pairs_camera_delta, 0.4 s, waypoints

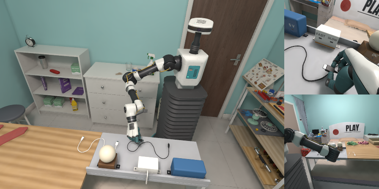R -16 309 1001, 32 85 41, -12 47 -87, 5, tips 18 33 106, 18 61 108, 6 45 62, -10 43 56, -22 42 51. Base. Camera 842, 6 -84 -54

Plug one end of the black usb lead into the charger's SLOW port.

position x=+11 y=+5 z=-7 rotation rx=-2.4 ry=+25.4 rz=+13.7 grip=-5 thumb thumb_x=+1 thumb_y=+12 thumb_z=-6 index index_x=+3 index_y=-12 index_z=-7 middle middle_x=+0 middle_y=+0 middle_z=+0 ring ring_x=+0 ring_y=+0 ring_z=+0 little little_x=+0 little_y=+0 little_z=+0 | base forward=+0 left=+0 turn_left=+0.0
